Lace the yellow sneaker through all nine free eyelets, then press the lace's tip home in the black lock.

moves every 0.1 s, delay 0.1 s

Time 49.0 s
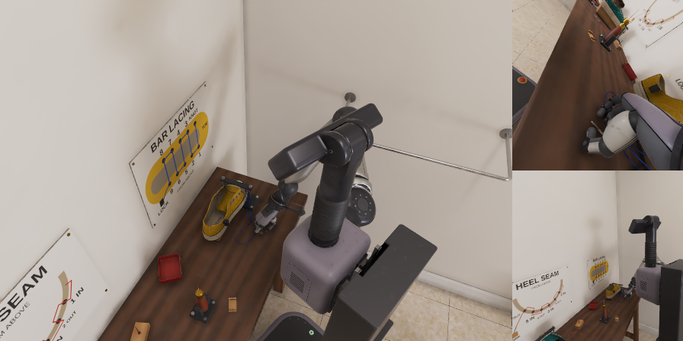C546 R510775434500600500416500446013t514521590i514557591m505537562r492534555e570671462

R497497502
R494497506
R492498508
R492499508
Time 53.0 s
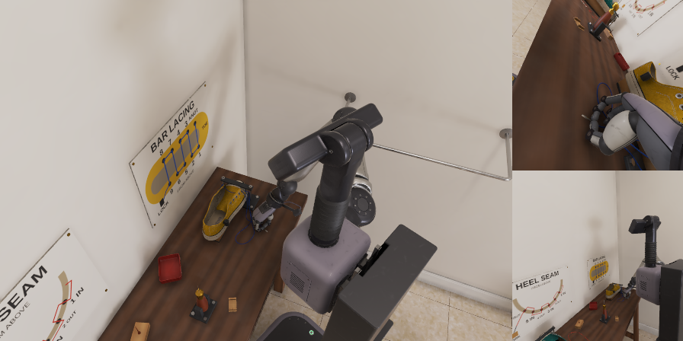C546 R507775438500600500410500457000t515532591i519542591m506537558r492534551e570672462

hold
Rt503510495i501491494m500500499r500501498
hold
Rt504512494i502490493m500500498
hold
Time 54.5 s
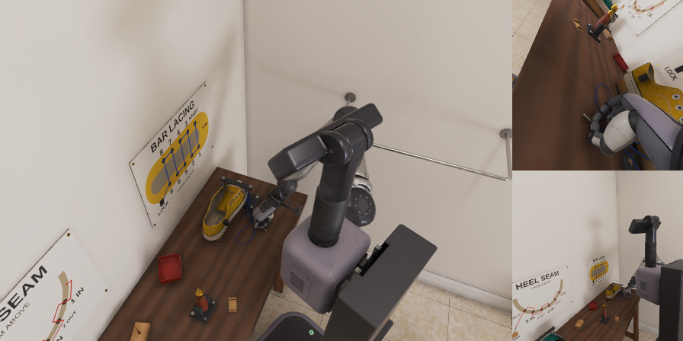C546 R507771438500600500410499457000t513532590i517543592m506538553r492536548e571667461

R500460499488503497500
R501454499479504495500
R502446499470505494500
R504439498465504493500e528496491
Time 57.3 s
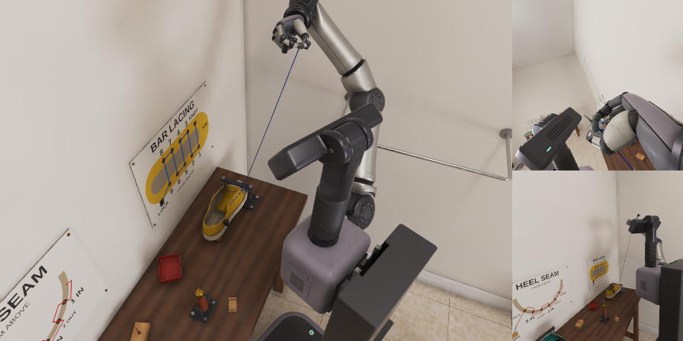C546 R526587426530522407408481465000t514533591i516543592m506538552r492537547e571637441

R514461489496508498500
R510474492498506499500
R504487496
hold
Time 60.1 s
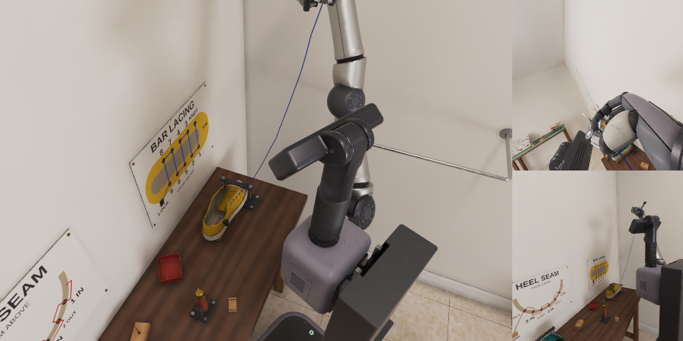C546 R532568421521517404405482476000t515532591i516543592m506538552r492537547e552630430

hold
hold
hold
hold
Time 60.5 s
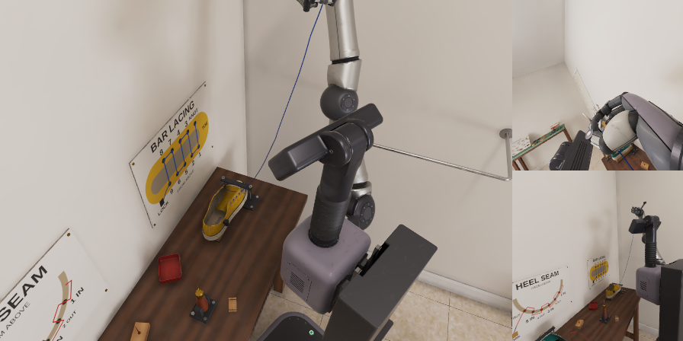C546 R532568421521517404405482476000t515532591i516543592m506538552r492537547e551630430

hold
hold
hold
hold
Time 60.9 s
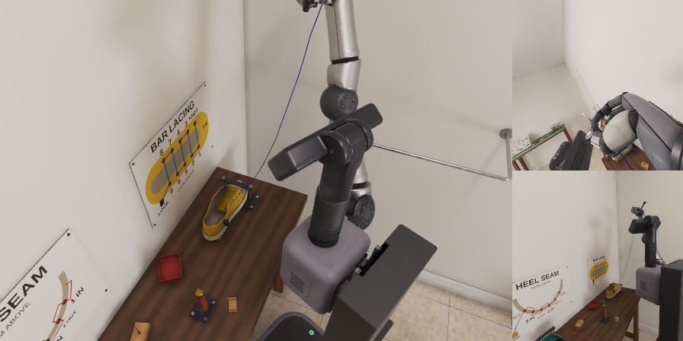C546 R532568421521517404405482476000t515532591i516543592m506538552r492537547e551630430

hold
hold
hold
hold
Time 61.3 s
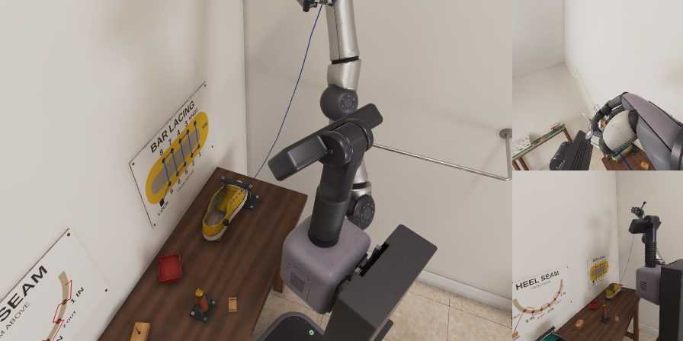C546 R532568421521517404405482476000t515532591i516543592m506538552r492537547e551630430

hold
hold
R499501499e528500508
R499506499e552503513
R500512501e557506514
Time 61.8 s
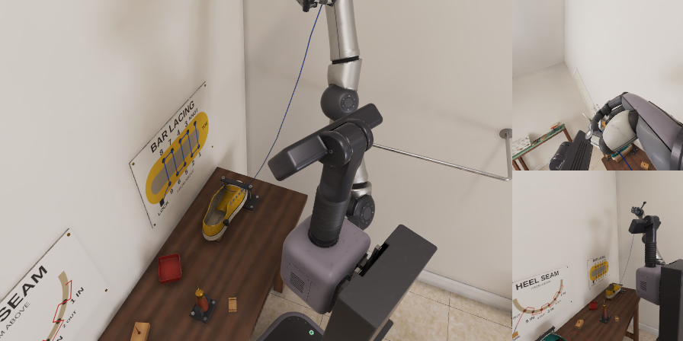C546 R532569420521518404405482476000t515532591i516543592m506538552r492537547e559630432

R499519501499499500500e547509513
R491530502499496501500e540515516
R481543505497492501500
R471557512493487503500
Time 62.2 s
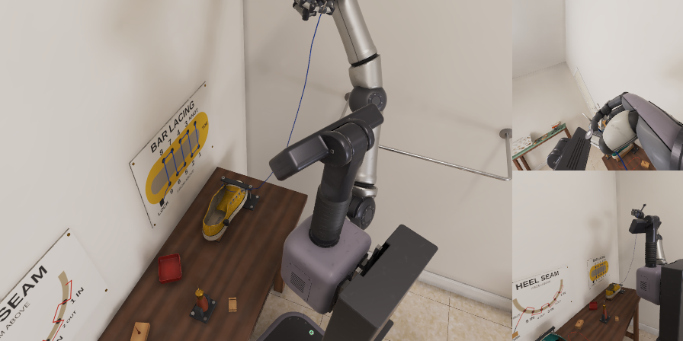C546 R531576422524516404406481473000t515532591i516543592m506538552r492537547e574635438

R463565518488485504500
R457569522482486505500
R455570522478489505500
R455569521477496505500
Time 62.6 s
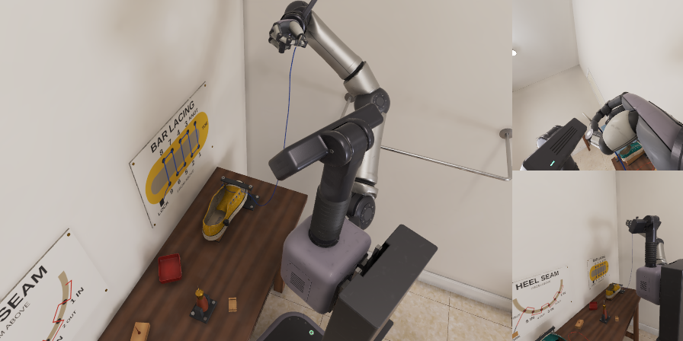C546 R519598429539502408412471462000t515532591i516543592m506538552r492537547e576647449

R455568520478503504500
R456568517481510502500
R457570514486515499500
R462572509492518497500
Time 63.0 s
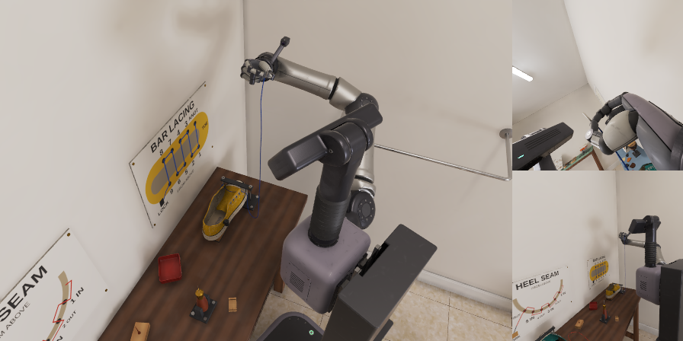C546 R503622436536480409413458475000t515532591i516543592m506538552r492537547e575657456

R468574505497519494500
R476576500501518490500
R484579496502516486500
R491581494502515482500
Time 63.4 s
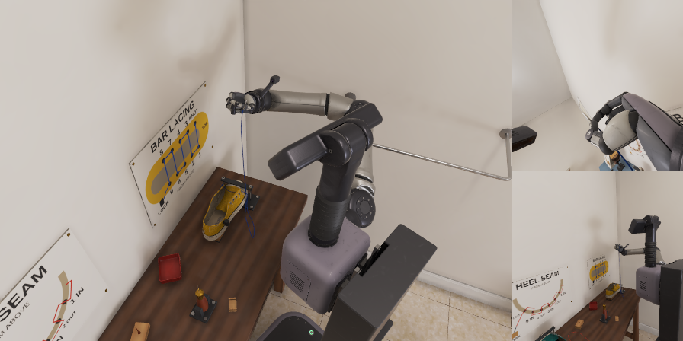C546 R492648438513473405406465497000t515532591i516543592m506538552r492537547e578665459

R496581494501515479500
R500581494499516475500
R502579495496517472500
R503575496494517470500
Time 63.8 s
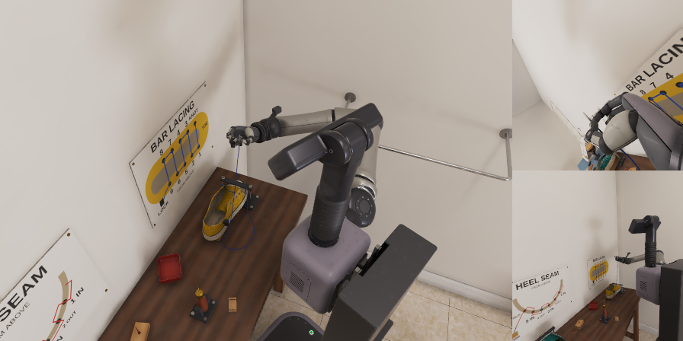C546 R489677437488472405402491515000t515532591i516543592m506538552r492537547e588673458

R503569496492518469500
R502563495491518468500
R501558494492518468500e522509490
R500554495495518467500e516499491
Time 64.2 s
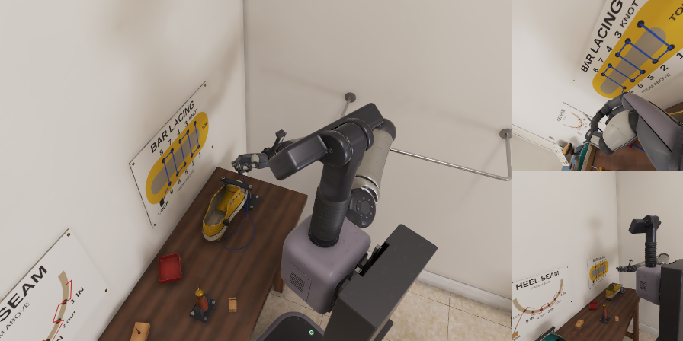C546 R489701436458473414411530534000t515532591i516543592m506538552r492537547e598679455

R500550497498517466500e505487494
R501546500502516466500t503514491i503487489e497473496
R503541505506516466500
R506537512510516467500
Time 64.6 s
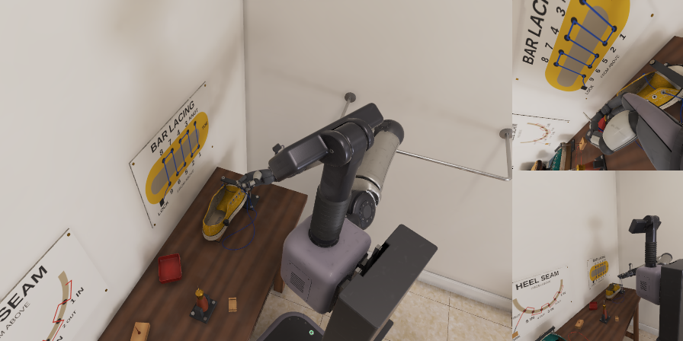C546 R489719435434493425438561549000t515532591i516543592m506538552r492537547e598672453

R508532517513515467500
R509527519516515468500
R508524519518514469500
R508520519519513470500
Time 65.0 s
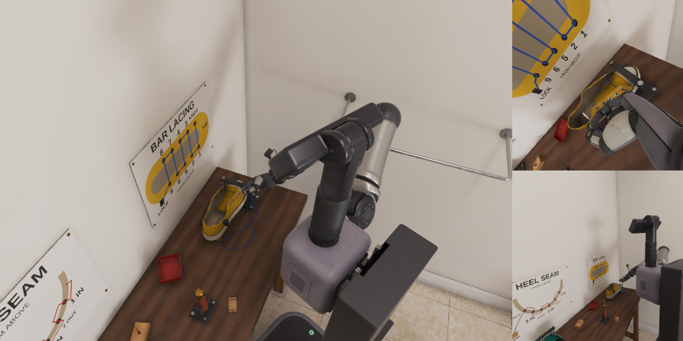C546 R492733443426537443480569570000t515532591i516543592m506538552r492537547e586653450

R508517519520512470500
R508515517522511471500
R507514513524510471500
R507514508525509472500
